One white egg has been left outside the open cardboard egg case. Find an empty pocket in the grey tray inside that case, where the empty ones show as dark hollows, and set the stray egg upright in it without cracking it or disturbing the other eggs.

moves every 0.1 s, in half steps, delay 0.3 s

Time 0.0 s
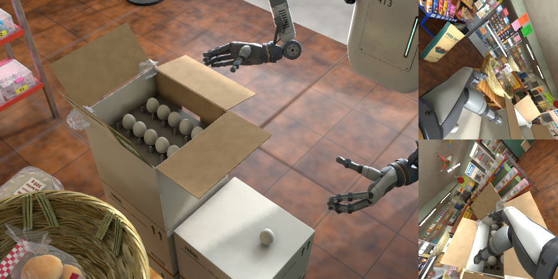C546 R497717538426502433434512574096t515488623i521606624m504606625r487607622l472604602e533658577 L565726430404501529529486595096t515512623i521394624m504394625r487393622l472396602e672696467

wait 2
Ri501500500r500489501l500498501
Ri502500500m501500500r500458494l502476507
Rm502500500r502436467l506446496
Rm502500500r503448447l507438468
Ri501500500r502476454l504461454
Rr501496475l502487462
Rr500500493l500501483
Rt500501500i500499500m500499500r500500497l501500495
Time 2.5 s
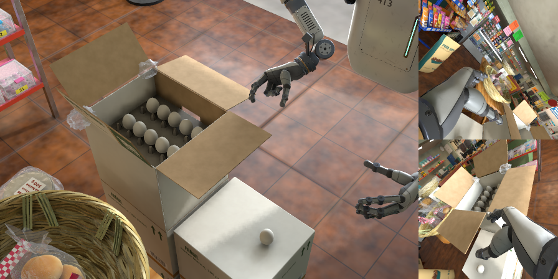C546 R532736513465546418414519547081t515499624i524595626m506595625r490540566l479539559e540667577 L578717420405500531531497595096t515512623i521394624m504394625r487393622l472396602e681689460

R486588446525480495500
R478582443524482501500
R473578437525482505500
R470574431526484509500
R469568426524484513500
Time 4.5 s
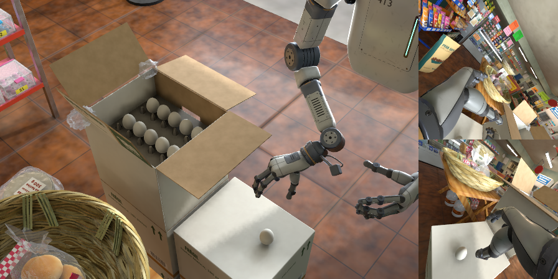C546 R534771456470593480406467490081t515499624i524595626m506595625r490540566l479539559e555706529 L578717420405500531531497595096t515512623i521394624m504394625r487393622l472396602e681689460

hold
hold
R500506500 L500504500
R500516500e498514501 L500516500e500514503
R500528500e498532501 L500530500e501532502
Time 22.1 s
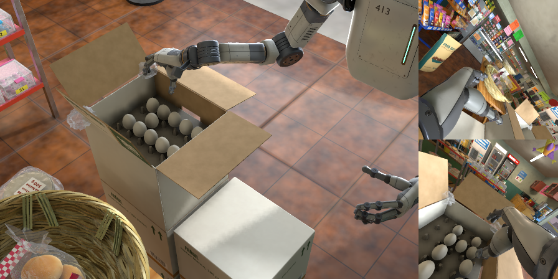C546 R452726527469594513425467557081t515499625i523595626m507595626r490540566l479539560e544707538 L578722420405500531531497595096t515512623i521394624m504394625r487393622l472396602e681694460

hold
hold
hold
hold
hold
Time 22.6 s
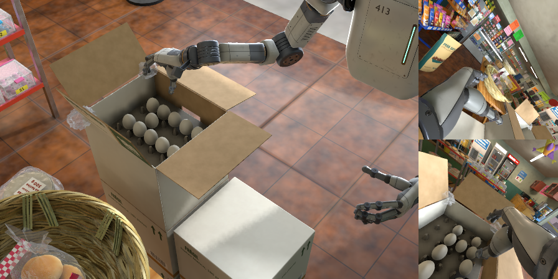C546 R452726527469594513425467557081t515499625i523595626m507595626r490540566l479539560e544707538 L578722420405500531531497595096t515512623i521394624m504394625r487393622l472396602e681694460

done
